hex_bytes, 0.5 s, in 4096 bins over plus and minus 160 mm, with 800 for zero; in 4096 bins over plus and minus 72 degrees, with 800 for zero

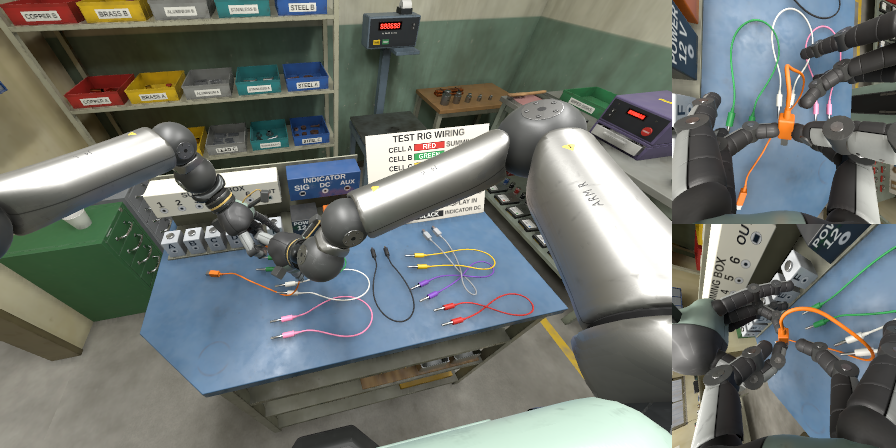R -151 496 393, -54 61 58, 68 72 -13, 26, tips 0 -23 145, 23 103 129, 0 21 146, -23 103 129. L -173 524 412, 49 86 -16, 16 -27 -95, 11, tips 0 16 128, 23 -77 146, 0 -12 130, -23 -76 146. Base. Camera 1515, 0 73 69, 100 0 0

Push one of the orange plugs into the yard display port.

82380393E7F07F382DCA1800800800800800800800800800800800800800800800800800800FFF800800800800800800800800800800800800800800800
